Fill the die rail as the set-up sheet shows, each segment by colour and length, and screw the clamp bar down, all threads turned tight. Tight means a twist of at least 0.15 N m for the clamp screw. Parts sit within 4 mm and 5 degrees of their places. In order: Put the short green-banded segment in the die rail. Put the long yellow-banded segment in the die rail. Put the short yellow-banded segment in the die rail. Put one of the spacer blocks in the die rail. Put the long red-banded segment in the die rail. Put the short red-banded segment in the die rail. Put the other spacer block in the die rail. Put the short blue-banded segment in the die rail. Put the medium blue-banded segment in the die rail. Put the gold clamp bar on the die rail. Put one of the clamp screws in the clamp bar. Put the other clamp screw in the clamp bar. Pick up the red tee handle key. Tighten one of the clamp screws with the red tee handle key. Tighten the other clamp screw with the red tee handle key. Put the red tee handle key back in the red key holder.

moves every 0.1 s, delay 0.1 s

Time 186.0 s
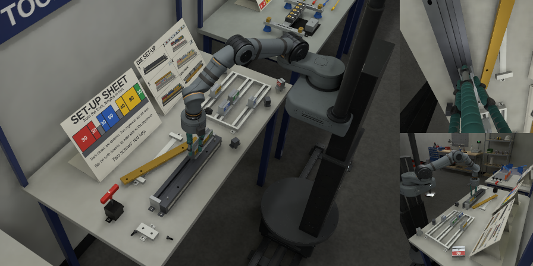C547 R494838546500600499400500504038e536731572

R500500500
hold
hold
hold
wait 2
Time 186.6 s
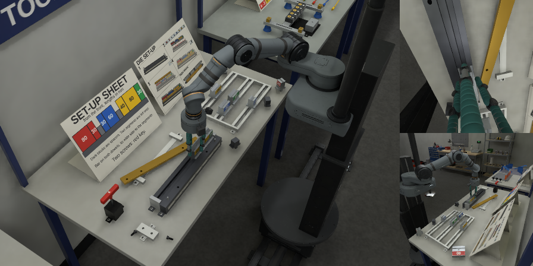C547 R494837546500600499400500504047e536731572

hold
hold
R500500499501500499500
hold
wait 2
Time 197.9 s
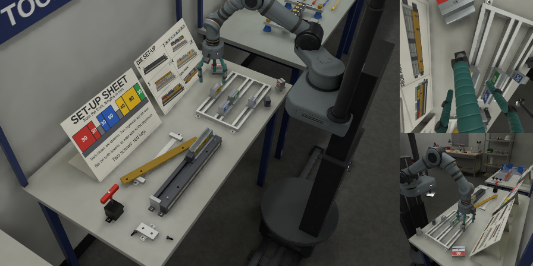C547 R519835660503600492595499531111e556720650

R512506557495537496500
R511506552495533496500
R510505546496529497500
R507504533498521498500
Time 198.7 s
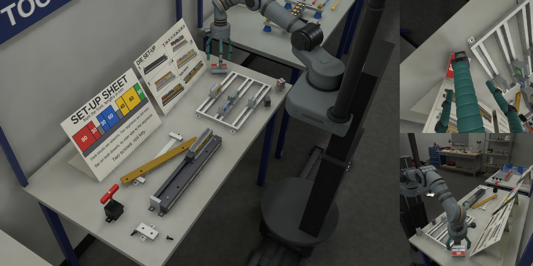C547 R527838695500597477588489455111e563738675

hold
R502509498
R503518496
R502521496501499500500e500510500
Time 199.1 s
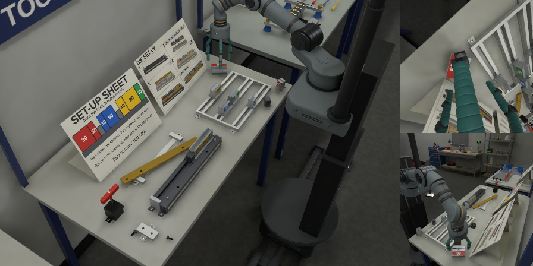C547 R527840695501597478589489455111e562738675

R501520496e500511500
R501518496
R501515497
R500509498
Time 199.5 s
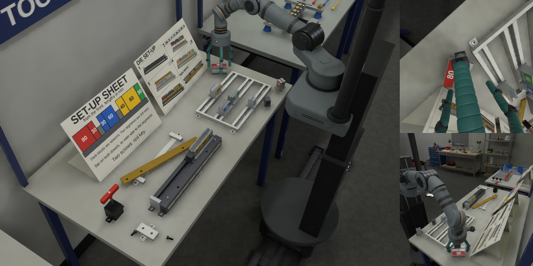C547 R528848693501598478589489455111e562743676

hold
hold
R500500500500500500472
R500500500
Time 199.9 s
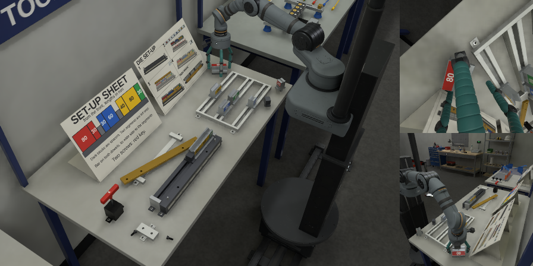C547 R528851693501598478589489455111e562744676

hold
hold
hold
hold
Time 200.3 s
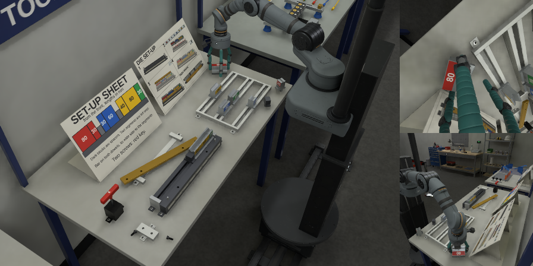C547 R528851693501598478589489456095e562744676

hold
hold
hold
hold
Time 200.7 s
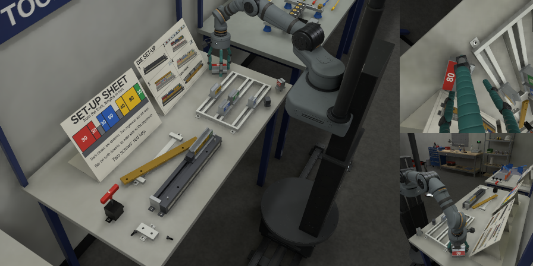C547 R528851693501598478589489456094e562744676

R500490499
R500477499
R499460501
R499446499502497501500
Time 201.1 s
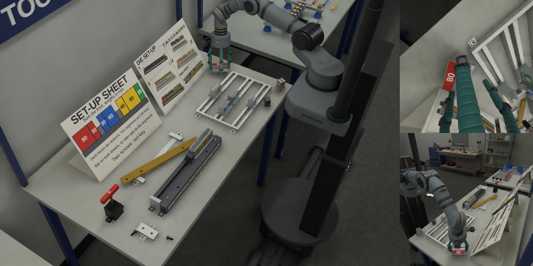C547 R528847692501597477589489456094e562741675

R493452489504486502500
R485468477505475503500
R479487466507465504500
R476497463508458505500
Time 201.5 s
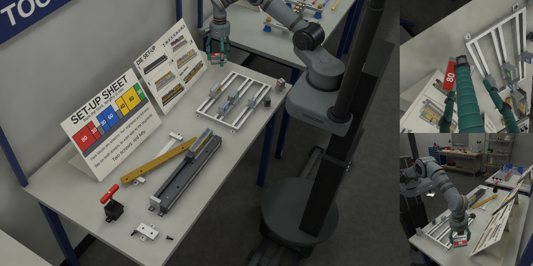C547 R525830688502598482596493474094e562727668

R476500461508457505500
R476499461507457505500e488493467
R477500460506457505500
R477501460504456504500
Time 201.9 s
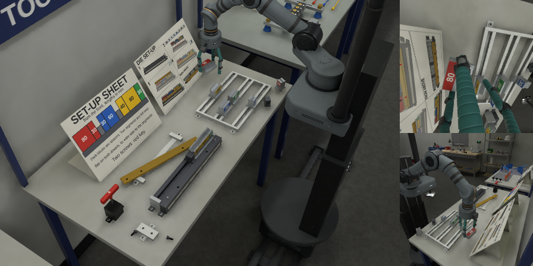C547 R516831673503600494595499530094e555722654

R476500460502456503500
R475500460501456502500
R476501460501456501500
R477501460501456501500
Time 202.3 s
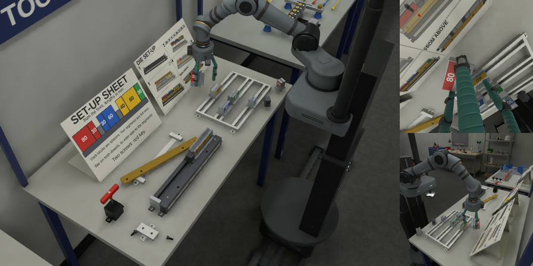C547 R503833653501600500547500588094e548723641

R477500460502456500500
R477501461504457499500
R476501461506457498500
R477501461507457498500
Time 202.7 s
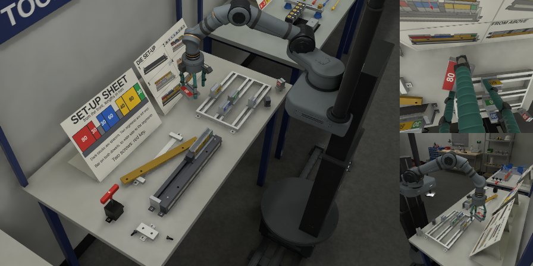C547 R493835636502600504480497598094e539727628

R477501461507458498500
R478502462507459497500
R481507469506466498500
R486513477505475499500
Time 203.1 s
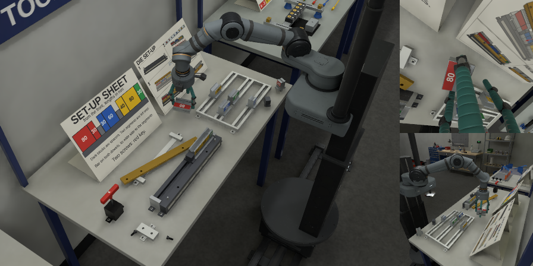C547 R482838619502599517424490564094e531733610

R493514488502486500500e495517489
R498511496500495500500
R501505500
R501499500
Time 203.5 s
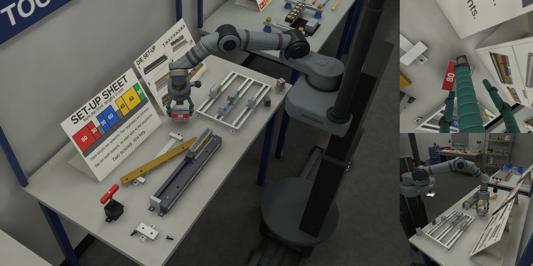C547 R478844612499597523410489543094e528740603

hold
hold
R501496500498500500500
hold
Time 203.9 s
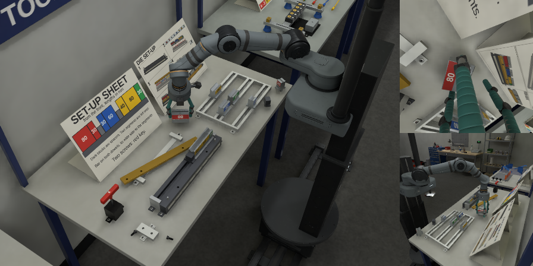C547 R478846612498597523410489543094e528740603

R501499501
R501505500498500500500
R500507499
hold
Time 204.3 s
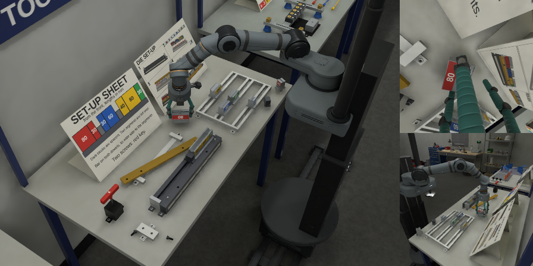C547 R478848612499598521410490543094e528742604

R500497499
hold
hold
hold
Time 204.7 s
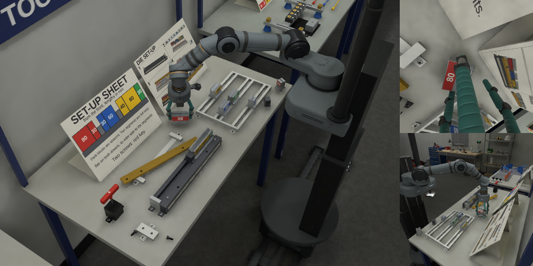C547 R478849612498598520410490543094e527743604

hold
R501495499
hold
hold
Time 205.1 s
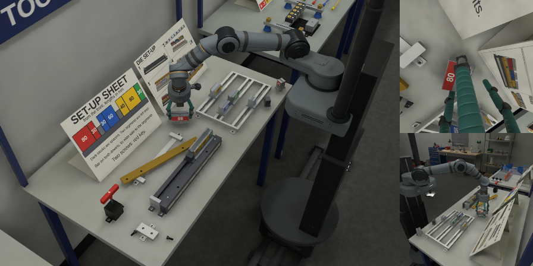C547 R478849612498598520410490543094e527743604

hold
R501497500
R501499500
R501500499
R501500499
R501500499
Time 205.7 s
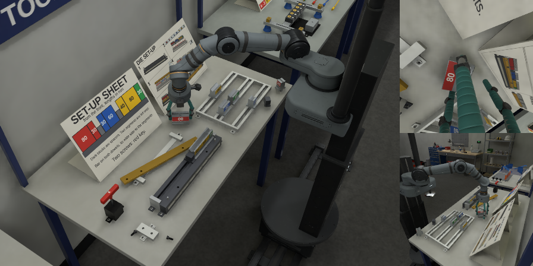C547 R478850612499598520410490543094e527743604

R501500499
R501500499
R501500499499500500500
hold
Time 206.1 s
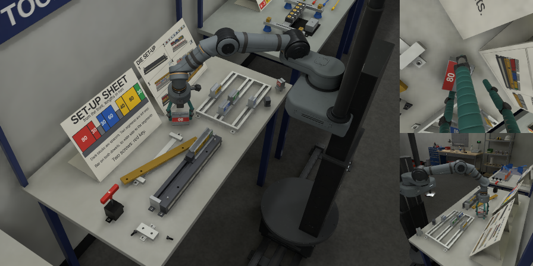C547 R478851612499598520410490543094e527744603

hold
R500496500
hold
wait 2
R500500500500500500513
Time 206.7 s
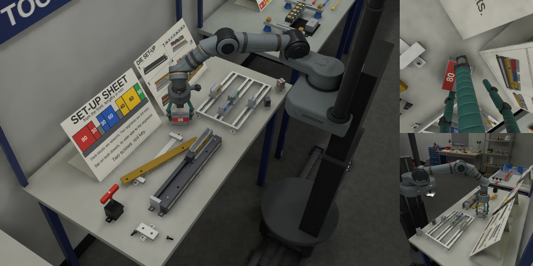C547 R478851612499598520410490543094e527744604

hold
hold
hold
hold
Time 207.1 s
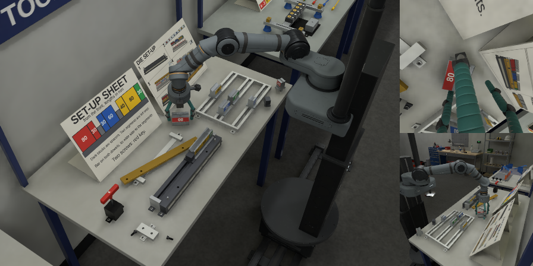C547 R478851612499598520410490543107e526744603

hold
hold
hold
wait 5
R500493498
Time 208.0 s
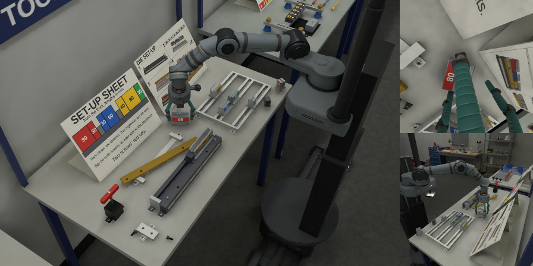C547 R478851612499598520410490543107e526744603

R501483496
R501470493
R501460492
R501456491
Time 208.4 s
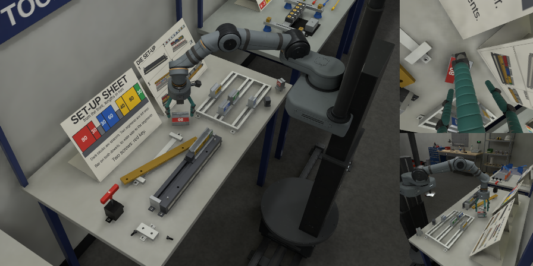C547 R478841610499598520410490543107e528739603

R501459491
R501470493
R500481496
R500491499
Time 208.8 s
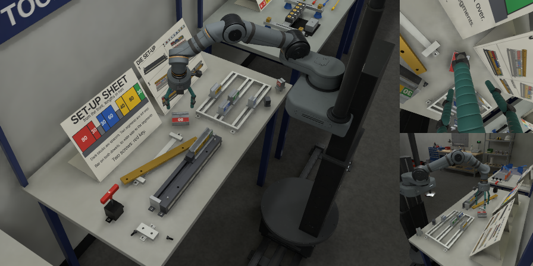C547 R479825607499598520410490543107e531727601

hold
hold
hold
B500504500
B500516500
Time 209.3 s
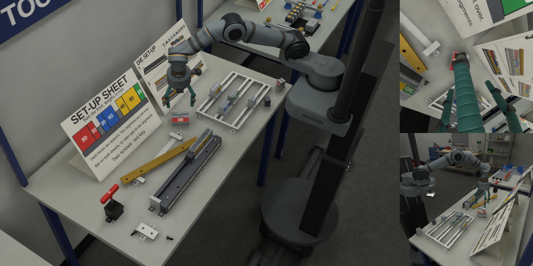C547 R479824607499598520410490543107e532726601

B500532500
B500544500
R498501495501499500500 B500550500
B500548499
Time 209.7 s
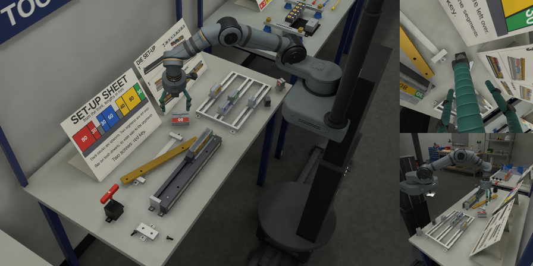C547 R472824597499598520410490543107e525726591

B500539499
B500524500
hold
hold
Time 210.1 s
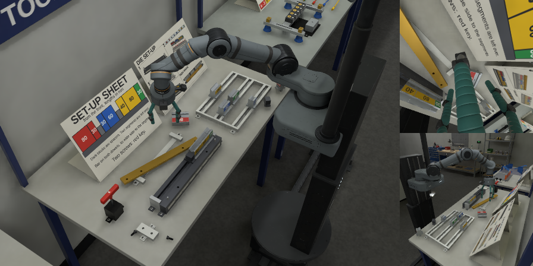C547 R463824581499598521410490542107e516726575

hold
hold
hold
R499501498
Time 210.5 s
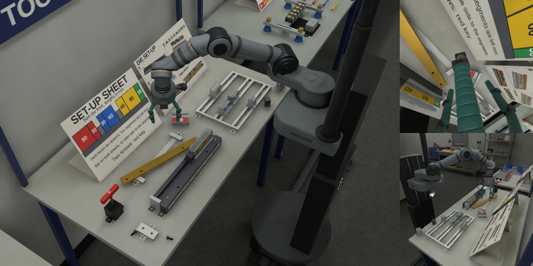C547 R463824583499598520410490542107e516726576

hold
hold
hold
hold
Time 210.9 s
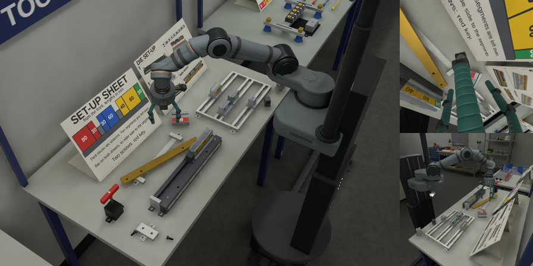C547 R463824582499598520410490542107e516726576

R503497500504500500504
R507495501509500501500
R513502503518500501500
R518510507526501502500
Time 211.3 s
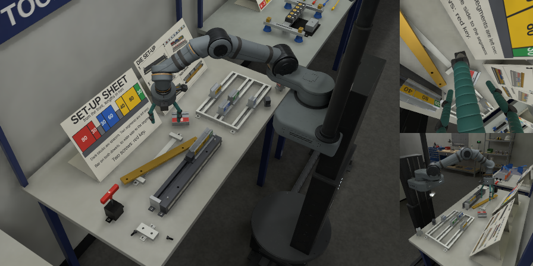C547 R464823582498596526410487541111e517725573

R519514508530500502500
R519513509531500502500
R519514510531500503500
R518515511529500503500
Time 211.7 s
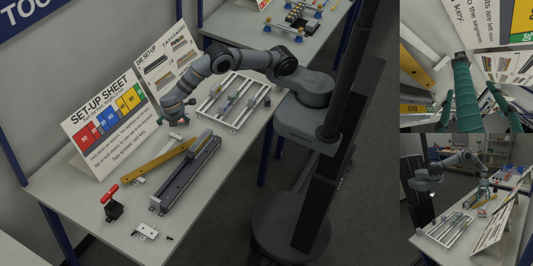C547 R473828586496577563411469533111e517733557

R514520516523500502500
R509523520516500501500
R505520519509500500500
R501514513
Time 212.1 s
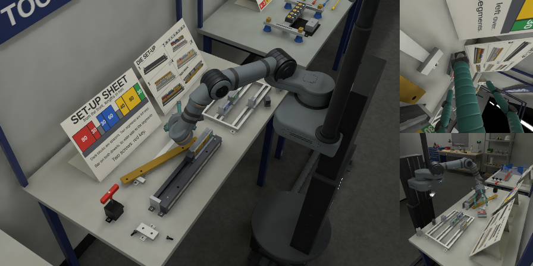C547 R479836592494551586412457520111e514752546

R500507506
R500502502
hold
R500500500500500500500
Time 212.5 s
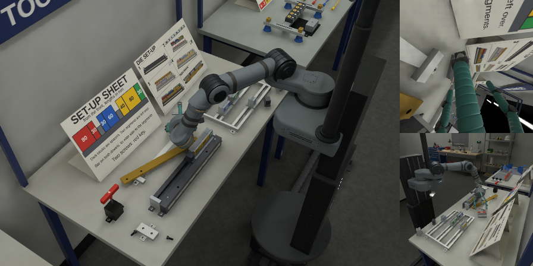C547 R479840596494549587412457519111e514756547

R500501501
R500505507
R500510514501500500500
R499511518
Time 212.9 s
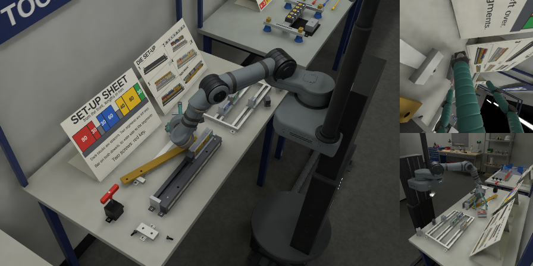C547 R479842598494549587412457519111e513757548

R499511518
R499509516
R500508513
R500504507
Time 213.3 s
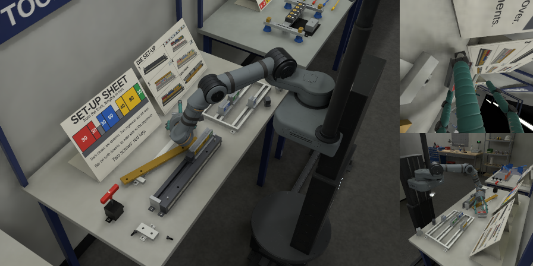C547 R479846605495548588412456518111e512761553

R499501502
hold
R500500500500501500472
hold
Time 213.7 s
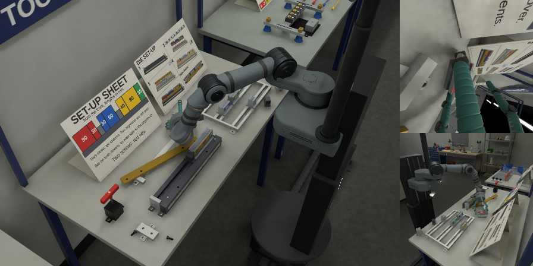C547 R479847607494548587412456518111e512762554

hold
hold
hold
hold
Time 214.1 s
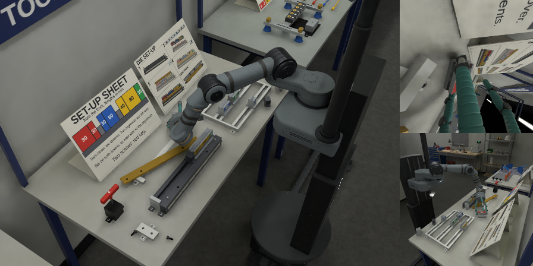C547 R478847607495548587412456519095e512762554

hold
hold
hold
hold
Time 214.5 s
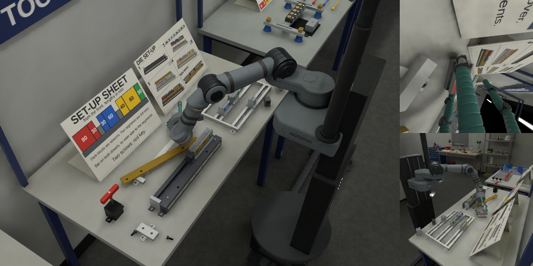C547 R478847607495548587412456519094e512762554

R501489500
R501477500
R499459499500500501500
R501447495499502502500e508458504
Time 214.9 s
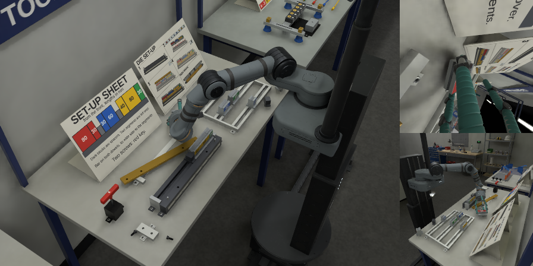C547 R478841607495549587412457519094e512757555

R501452481493509505500e508456502
R501467467486516508500e504463499
R499484454480521511500
R498496447477525514500
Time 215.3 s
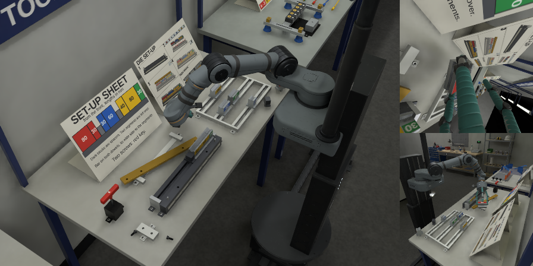C547 R479825597504563578421455541094e515739556

R499500445475526514500
R499501444474526514500
R498500444474526515500
R497500443475526515500
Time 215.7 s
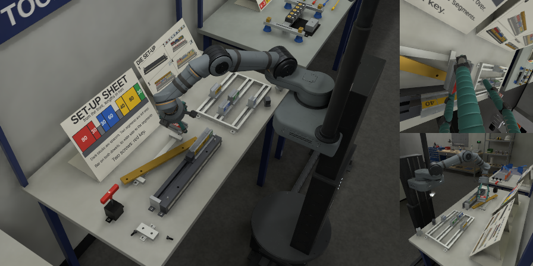C547 R478826573513589544455466582094e516732558

R497499443476527516500
R496499442478528518500e525493512
R496498442483529521500
R496497443488530522500
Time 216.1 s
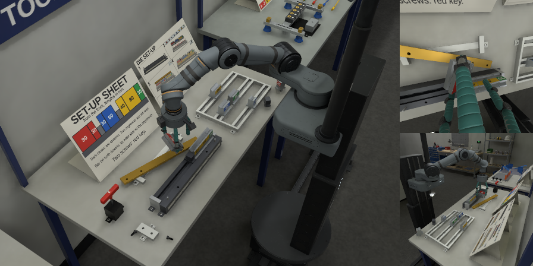C547 R477828548499599510500490599094e524728563

R496496444492530522500
R496497446496530523500
R496497446498530523500
R496497446498530523500e522533455
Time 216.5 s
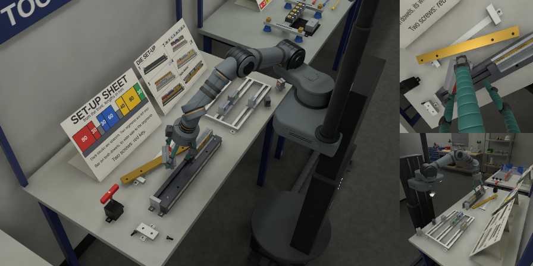C547 R475829525470595511546505589094e536730554

R495498446499530524500
R494501447499529524500
R491508452499522519500
R489514461500513513500
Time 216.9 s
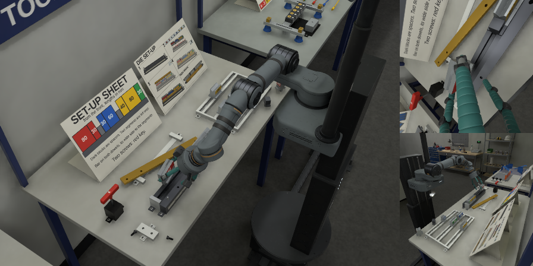C547 R473831503451582530576524560094e541747530

R490514474500506508500
R493510484499501505500
R496503493
hold
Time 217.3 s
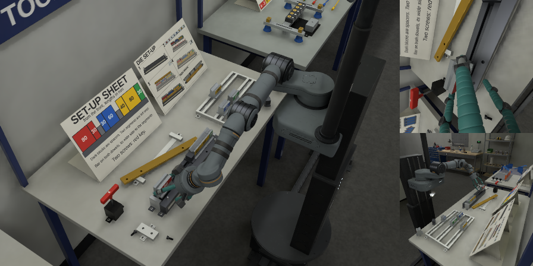C547 R469838493447578534579531553094e538759515

hold
R501496498501500502500
hold
hold
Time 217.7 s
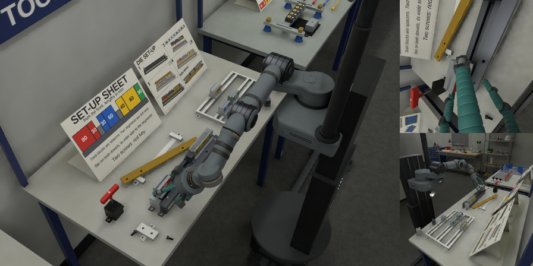C547 R469838493447577534579531553094e538760515

R500501501500500501500
R499507502500500500500
R499508502
R501506501
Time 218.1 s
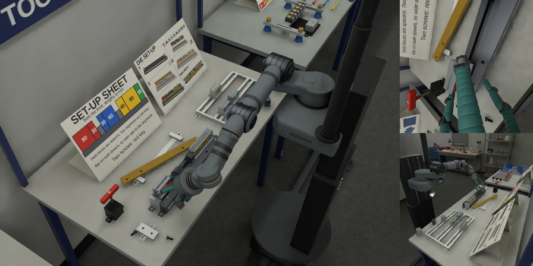C547 R469841494448578534580531552094e537761515

R502504501
R501504500
R500503498
R499501497
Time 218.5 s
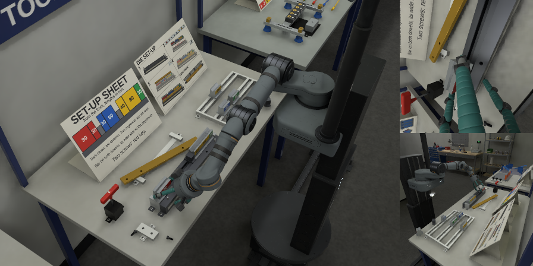C547 R469845494448578534580531552094e537764515

R500499498
hold
R500499498
hold
R501497499501500501500
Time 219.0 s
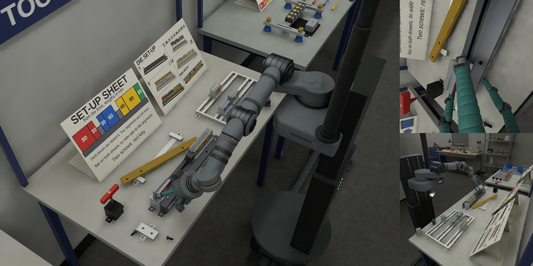C547 R469845494447578534579531552094e537764514

hold
hold
hold
R501497500
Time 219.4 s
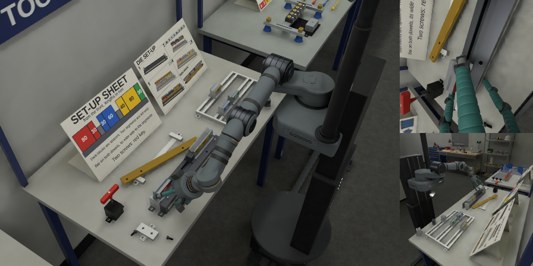C547 R469845494447577535579531552094e537764514

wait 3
R501497500501500501511
R501499500500500500500
hold
hold
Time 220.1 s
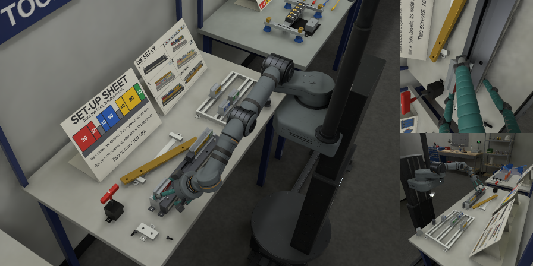C547 R468844494447577534579531552098e537764514

hold
hold
hold
R501499500
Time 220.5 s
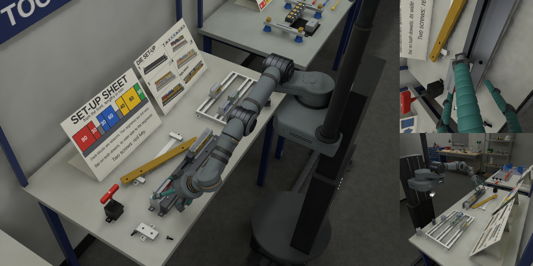C547 R469845494447577534579531552105e537764514

R504493496
R509483492499500499500
R511467492
R512453495500500499460
